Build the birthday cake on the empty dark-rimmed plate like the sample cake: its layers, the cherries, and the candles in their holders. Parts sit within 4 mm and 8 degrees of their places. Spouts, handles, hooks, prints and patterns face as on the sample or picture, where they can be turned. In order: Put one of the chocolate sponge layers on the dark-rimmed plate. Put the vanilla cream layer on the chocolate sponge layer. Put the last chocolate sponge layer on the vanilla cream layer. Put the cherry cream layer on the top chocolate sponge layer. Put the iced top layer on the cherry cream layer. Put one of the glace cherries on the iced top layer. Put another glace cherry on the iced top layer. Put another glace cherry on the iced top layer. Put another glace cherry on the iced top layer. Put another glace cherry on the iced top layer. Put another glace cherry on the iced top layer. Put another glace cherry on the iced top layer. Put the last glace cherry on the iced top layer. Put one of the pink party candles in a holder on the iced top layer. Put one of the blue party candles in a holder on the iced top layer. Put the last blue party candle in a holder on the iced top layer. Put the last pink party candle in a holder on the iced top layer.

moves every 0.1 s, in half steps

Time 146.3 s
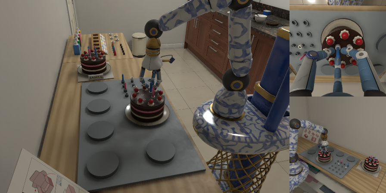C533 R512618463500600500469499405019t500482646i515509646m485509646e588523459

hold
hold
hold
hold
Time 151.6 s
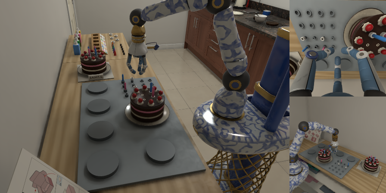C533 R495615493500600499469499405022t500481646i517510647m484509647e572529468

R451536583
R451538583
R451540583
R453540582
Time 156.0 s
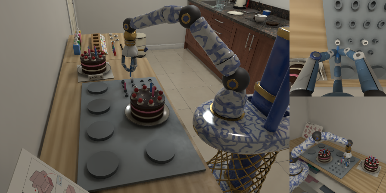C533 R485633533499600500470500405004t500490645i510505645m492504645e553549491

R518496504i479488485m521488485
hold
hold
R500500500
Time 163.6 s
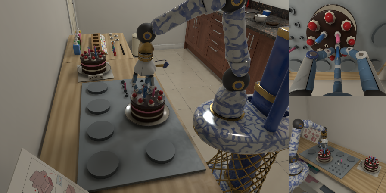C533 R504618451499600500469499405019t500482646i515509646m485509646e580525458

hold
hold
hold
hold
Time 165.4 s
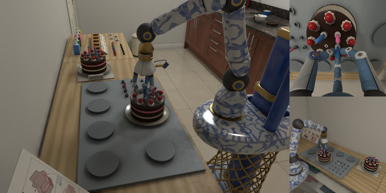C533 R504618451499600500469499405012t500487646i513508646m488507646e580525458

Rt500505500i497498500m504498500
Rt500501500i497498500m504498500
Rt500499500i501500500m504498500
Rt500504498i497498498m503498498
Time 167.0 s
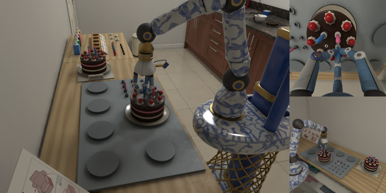C533 R504618451499600500469499405008t500489647i512507647m491506646e580525458

Rt500498500i502501500m498501500
Rt500497500i503501500m497501500
Rt500494500i504502500m495502500
Ri502501500m496502500
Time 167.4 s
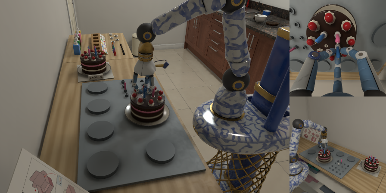C533 R504618451499600500469499405015t500485647i515509646m488507646e580525458

hold
hold
Rm499501500
hold
hold
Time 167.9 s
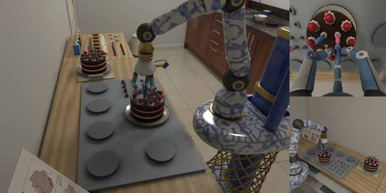C533 R504618451499600500469499405020t500482647i516509646m485509646e580525458

hold
hold
hold
hold
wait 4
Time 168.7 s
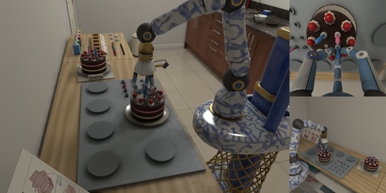C533 R504618451499600500469499405020t500482647i516509646m485509646e580525458

hold
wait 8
R500488500
R500476500t500499500i501500500m499501500
R500464503
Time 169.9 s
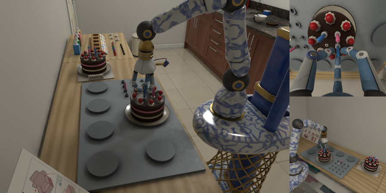C533 R504616451499600500469499405020t500482647i516509646m484509646e581525458

R497458509
R492466520
R484480534
R473498555
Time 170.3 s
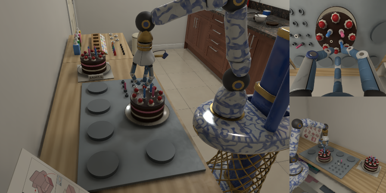C533 R502609455499600500469499405022t500481647i517509646m484510646e582525458

R468512569
R464524579
R461534582501500499500
R461540582
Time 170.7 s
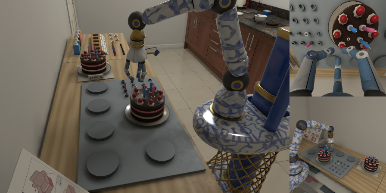C533 R494614472500600500469500405022t500481647i517509646m484510646e573528463

R463542580e454526539
R464544582
R466546580
R465546575
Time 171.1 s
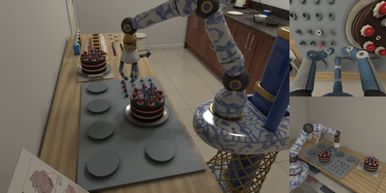C533 R487624490500600500469500405022t500481647i517509646m484510646e562535472

R468544569
R473538557
R480530544
R485518530
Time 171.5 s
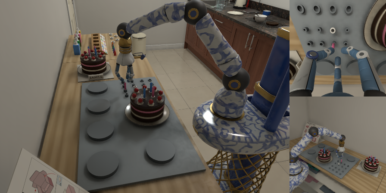C533 R481632503500600500469500405022t500481647i517509646m484510646e554542479

R492510517500500500500
R496504507
R499502501
hold
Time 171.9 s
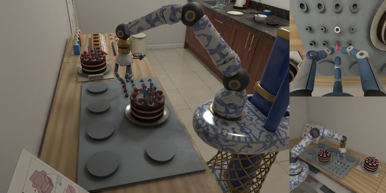C533 R479634506500600500469500405022t500481647i517509646m484510646e552544481

hold
hold
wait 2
R501508501
R500518503
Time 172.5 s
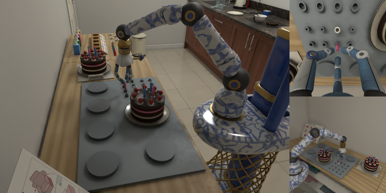C533 R479635506500600500469500405022t500481647i517509646m484510646e552544481

R499530501
R499536501501500501500
R500530500
R500518500t500503500i498499500m502499500
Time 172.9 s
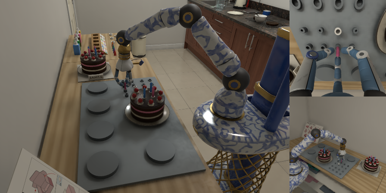C533 R479642506500600500469500405022t500481647i517509646m484510646e550546481

R500510500t500505500i496498500m504497500
Rt500505500i496498500
R500502500t500505500i496498500m504497500
Ri496498500m504498500
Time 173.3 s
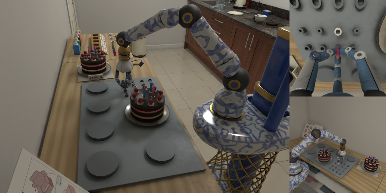C533 R479643506500600501469500405011t500488647i512507647m488507647e550547481

Rt500507496i491495495m509495495
Rt500501500i498499500m502499500
Rt500505498i494497497m505497497
Rt500510496i488494494m511494494
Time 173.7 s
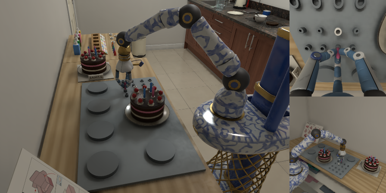C533 R479643506500600501469500405006t500490646i510506646m490506646e550547481

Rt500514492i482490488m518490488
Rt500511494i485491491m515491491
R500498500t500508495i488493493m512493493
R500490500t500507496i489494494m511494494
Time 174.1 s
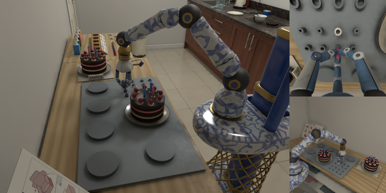C533 R479643506500600500469500405005t500491646i510505646m491505646e550547481

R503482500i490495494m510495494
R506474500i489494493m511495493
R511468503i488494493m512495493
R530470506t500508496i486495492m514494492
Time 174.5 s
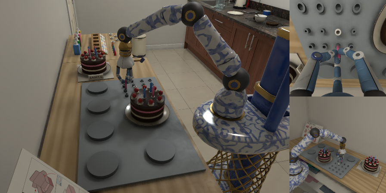C533 R481637506500600501469500405002t500494644i510503645m490504645e552544481

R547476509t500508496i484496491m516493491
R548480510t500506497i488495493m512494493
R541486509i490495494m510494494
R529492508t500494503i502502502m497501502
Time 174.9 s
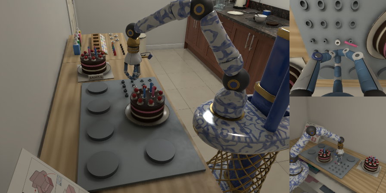C533 R491633508499600500469500405000t500495644i507503645m493504645e560538480

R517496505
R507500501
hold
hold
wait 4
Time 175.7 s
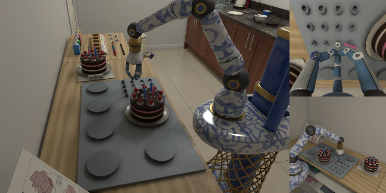C533 R493633509500600500469500405005t500489646i509505646m491505646e562537480

R501502493500488500500t500494500i506503500m495503500
R500506486500476500500t500493500i507504500m494504500
R498510482500468500500
R499512480500466500500m497502501
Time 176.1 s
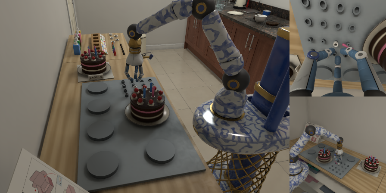C533 R492634506500600500485500401017t500483646i514508646m486508646e562537480

R499510477500466500500
R498508479500464500500
R499510480500464500500
R499512480500466500500
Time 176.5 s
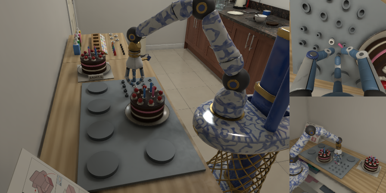C533 R492637501500600500512500401020t500482646i516509646m484509647e562537480

R498510479500464500500
R498510479500464500500
R499510477500464500500
R499510477500466500500
